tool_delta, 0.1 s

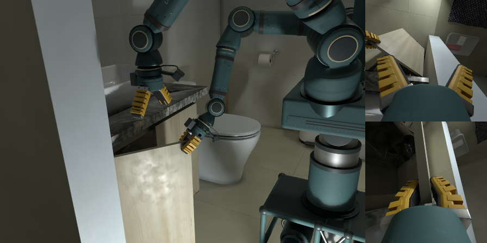R -21 514 1086, -65 71 -28, 39 -1 -92, 15. L -97 270 818, 0 100 0, -51 0 -86, 87. Camera 1208, -2 35 94, 100 5 0

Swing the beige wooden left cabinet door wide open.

R497551505513500511490 L500500500500500500501
